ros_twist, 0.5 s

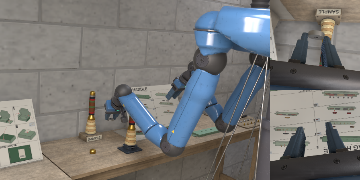R 558 -218 241, 59 0 -81, 0 100 0, 43. L 623 166 169, 65 -30 -70, 42 91 0, 30. Base. Camera -514 1198 622, 68 -71 -20, -71 -70 8

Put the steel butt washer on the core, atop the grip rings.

right_twist: {linear: {x: 0.000, y: 0.000, z: 0.000}, angular: {x: 0.00, y: 0.00, z: 0.00}}
right_gripper: {position: 0.043}
left_twist: {linear: {x: -0.117, y: -0.066, z: 0.184}, angular: {x: 0.01, y: -0.01, z: -0.13}}
left_gripper: {position: 0.025}
cmd_vel: {linear: {x: 0.000, y: 0.000}, angular: {z: 0.000}}
